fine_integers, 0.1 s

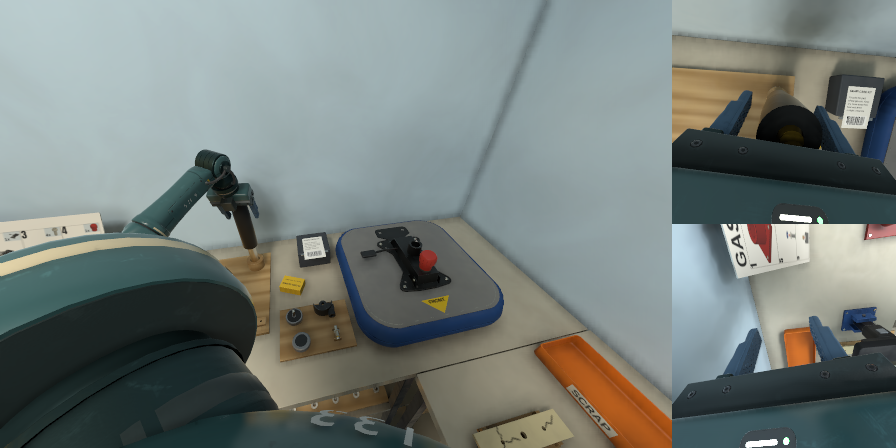R 465 -593 338, -1 0 -100, -85 53 1, 62. L 362 667 243, 26 23 -94, 68 -73 1, 78. Base. Head 40 37. Camera 96 56 648, 62 51 -60, 64 -77 0
46522,-59261,33763,15159,-27434,-54,6231,36232,66732,24259,-27683,-10968,-4966,7800,0,0,0,6924,6407

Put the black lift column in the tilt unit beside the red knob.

46517,-59258,33747,15157,-27434,-53,6231,36237,66732,24258,-27683,-10971,-4965,4200,-13,5,2,6920,6408
